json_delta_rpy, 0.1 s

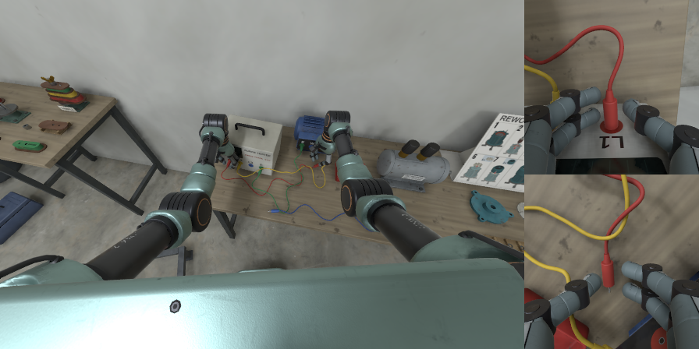R 618 -292 42, -2 3 -100, 88 48 0, 19, tips 0 -19 145, 12 18 147, -12 18 146. L 614 124 57, 2 -1 -100, 40 92 0, 21, tips 0 19 145, 12 -18 146, -12 -19 146. Base. Camera 124 -4 721, 54 -3 -84, -5 -100 0

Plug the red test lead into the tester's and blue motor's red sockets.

{"right": {"position": {"x": -1.4, "y": 0.3, "z": -6.2}, "grip": 0.16}, "left": {"grip": 0.17}}
